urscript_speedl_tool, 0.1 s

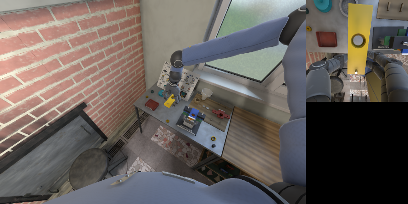R 137 649 548, -1 100 1, 80 1 -60, 46, tips 0 -35 176, 15 34 178, -15 34 178. Base. Head 2 50. Camera 1670, 0 77 64, 100 0 0

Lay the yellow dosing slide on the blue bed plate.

speedl(in_tool([0.001, 0.214, -0.114, -0.06, 0.03, -0.11]), a=5)
rq_move(203)
set_thumb([0.000, 0.000, 0.000])
set_index([0.000, 0.000, 0.000])
set_middle([0.000, 0.000, 0.000])
set_base([0.000, 0.000, 0.00])
set_head([0.00, 0.00])
